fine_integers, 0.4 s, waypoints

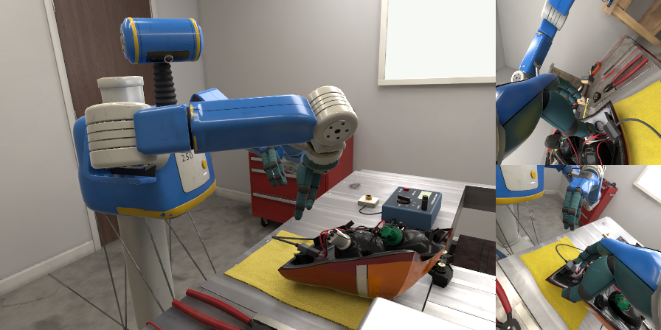R 520 -230 220, -22 -11 -97, -8 99 -10, 58, tips 15 10 124, 21 83 125, 4 84 125. L 431 -97 227, 36 -27 -89, -6 95 -31, 60, tips 15 -9 124, 21 -84 125, 4 -84 125. Base. Camera 672 -841 489, -38 88 -27, 92 38 -6
52017,-22977,21980,1004,-29066,1550,5843,1524,1011,12430,2100,8350,12520,398,8358,12542,43137,-9713,22687,-1580,27472,-4210,5968,1511,-939,12434,2107,-8400,12535,380,-8413,12517,0,0,0

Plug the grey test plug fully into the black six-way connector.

done
